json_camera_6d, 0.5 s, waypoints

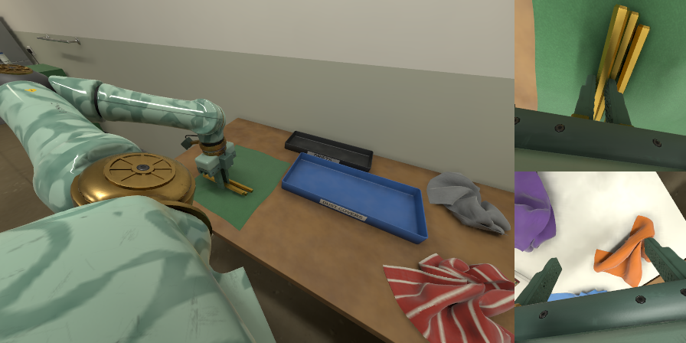R 309 392 -88, 0 74 67, -47 -60 65, 110. L -106 36 537, 7 78 63, 51 -57 64, 14. Base. Head 62 42. Camera 414, 0 -74 -67
{"right": {"position": [0.309, 0.392, -0.088], "rotation": [-0.884, 0.313, -0.348, -0.468, -0.596, 0.652], "gripper": 0.110}, "left": {"position": [-0.106, 0.036, 0.537], "rotation": [-0.855, -0.278, 0.437, 0.514, -0.566, 0.645], "gripper": 0.014}, "base": [0.000, 0.000, 0.000], "head": [1.083, 0.734]}

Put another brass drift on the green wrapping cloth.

{"right": {"position": [0.309, 0.392, -0.088], "rotation": [-0.884, 0.313, -0.348, -0.468, -0.597, 0.652], "gripper": 0.110}, "left": {"position": [-0.105, 0.035, 0.537], "rotation": [-0.855, -0.279, 0.437, 0.514, -0.566, 0.644], "gripper": 0.027}, "base": [0.000, 0.000, 0.000], "head": [1.081, 0.734]}
